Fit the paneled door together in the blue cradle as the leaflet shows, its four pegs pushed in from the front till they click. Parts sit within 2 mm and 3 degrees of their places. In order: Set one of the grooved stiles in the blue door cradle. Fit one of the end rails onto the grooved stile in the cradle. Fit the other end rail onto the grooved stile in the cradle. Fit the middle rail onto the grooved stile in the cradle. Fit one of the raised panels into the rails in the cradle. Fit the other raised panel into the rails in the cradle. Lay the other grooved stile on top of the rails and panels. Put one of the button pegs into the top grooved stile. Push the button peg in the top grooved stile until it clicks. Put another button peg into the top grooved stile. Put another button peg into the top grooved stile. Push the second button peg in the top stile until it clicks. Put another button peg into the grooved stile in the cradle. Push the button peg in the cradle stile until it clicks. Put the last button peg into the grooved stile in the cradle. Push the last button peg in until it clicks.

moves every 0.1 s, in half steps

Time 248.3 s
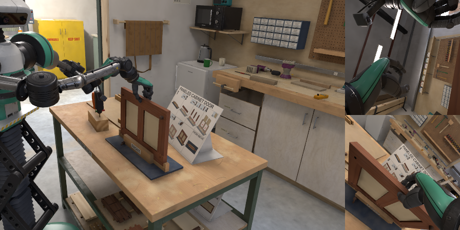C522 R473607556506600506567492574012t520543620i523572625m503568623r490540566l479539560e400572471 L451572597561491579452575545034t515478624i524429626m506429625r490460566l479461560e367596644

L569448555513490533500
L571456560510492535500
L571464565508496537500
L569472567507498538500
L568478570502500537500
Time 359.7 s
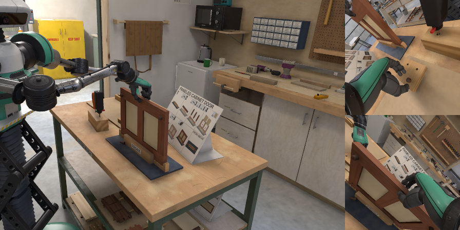C522 R471607555509599509565487575012t521544619i523573625m503569624r490540566l479539560e399574467 L448656652500600500487500599031t515476624i523430625m506430626r490460566l478461560e375592643

L500512500
hold
hold
hold
L497508499t500499500i500501500m500501500
L496516499t501490498i500504499m500505498r500500499l500500499
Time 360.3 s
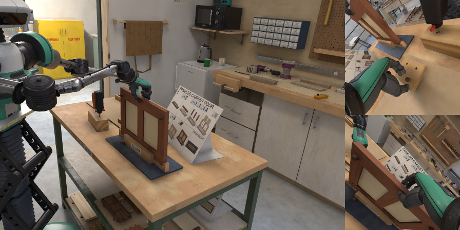C522 R471607555509599509565487575012t521544619i523573625m503569624r490540566l479539560e399574467 L448657652500600500487500599031t515476624i523430625m506430626r490460566l478461560e376592642

L497520499501498497500t500497500i500502500m500503500r499500500l501500500
L497520499t500494499i500502500m500503499r500500499
L497514499t501484495i499508498m500508497r500500498l500500498
L499510498t499500500i500501500m500501500r501500500l500500501
Lt500506502r500500501l500500501
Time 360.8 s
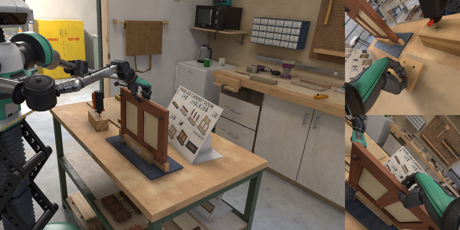C522 R471607555509599509565487575012t521544619i523573625m503569624r490540566l479539560e399574467 L447662652501600500487500599011t516463622i523437624m506437623r490460565l479461558e375594641

Lt499511503m500496502
Lt500505501
hold
hold
Lt500494500i500504500m500505500
hold
